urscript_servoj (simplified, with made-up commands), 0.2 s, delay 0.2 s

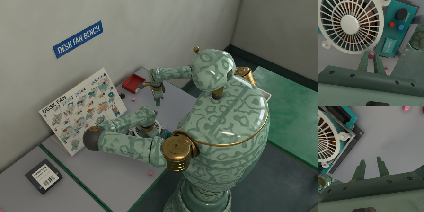R joints 61 27 -63 100 106 -130 54, 463 -122 108, 0 -2 -100, 83 -56 1, 34. L joints 95 29 -115 125 96 -83 33, 336 101 89, 0 0 -100, -100 0 0, 17. Torso joints 329. Base. Camera -190 639 1231, 42 -50 -76, -77 -64 0
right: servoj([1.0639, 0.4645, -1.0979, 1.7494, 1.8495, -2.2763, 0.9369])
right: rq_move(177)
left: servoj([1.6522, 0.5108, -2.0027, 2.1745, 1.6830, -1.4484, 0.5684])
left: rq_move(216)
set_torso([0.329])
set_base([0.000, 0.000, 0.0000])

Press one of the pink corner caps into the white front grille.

left: servoj([1.6465, 0.5130, -2.0050, 2.1725, 1.6728, -1.4453, 0.5659])
left: rq_move(193)
set_base([0.000, 0.000, 0.0003])
